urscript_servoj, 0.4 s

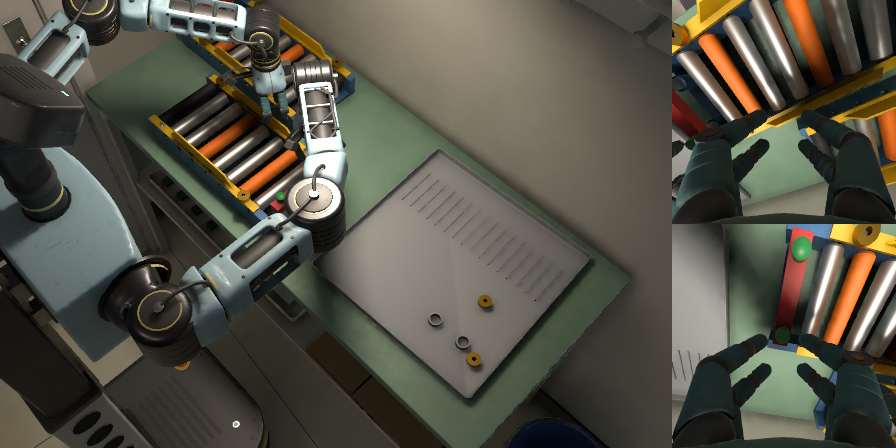R joints 90 8 -95 61 92 -86 -50, 553 -16 148, 1 0 -100, -23 97 0, 33, tips 19 -24 131, 19 25 131, -19 22 130, -19 -22 130. L joints 103 24 -114 72 -73 76 107, 565 139 155, 0 0 -100, 45 89 0, 34, tips 19 25 131, 19 -25 131, -19 -24 131, -19 25 131. Torso joints 724. Base. Camera -17 -666 1264, 37 38 -85, 72 -69 0
servoj([1.5714, 0.1312, -1.6498, 1.0696, 1.6014, -1.4981, -0.8671]) # right
rq_move(180) # right
set_thumb([0.019, -0.024, 0.131]) # right
set_index([0.019, 0.025, 0.131]) # right
set_middle([-0.019, 0.022, 0.130]) # right
set_ring([-0.019, -0.022, 0.130]) # right
servoj([1.7963, 0.4227, -1.9836, 1.2604, -1.2702, 1.3350, 1.8632]) # left
rq_move(177) # left
set_thumb([0.019, 0.025, 0.131]) # left
set_index([0.019, -0.025, 0.131]) # left
set_middle([-0.019, -0.024, 0.131]) # left
set_ring([-0.019, 0.025, 0.131]) # left
set_torso([0.724])
set_base([0.000, 0.000, 0.0000])

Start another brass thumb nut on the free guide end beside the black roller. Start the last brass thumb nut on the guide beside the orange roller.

servoj([1.5942, 0.2248, -1.6570, 1.3732, 1.6062, -1.4971, -1.6846]) # right
rq_move(179) # right
set_index([0.019, 0.024, 0.131]) # right
set_middle([-0.019, 0.024, 0.131]) # right
set_ring([-0.019, -0.024, 0.131]) # right
servoj([1.7944, 0.4197, -1.9882, 1.2604, -1.2695, 1.3290, 1.8650]) # left
rq_move(178) # left
set_middle([-0.019, -0.025, 0.131]) # left
set_torso([0.726])
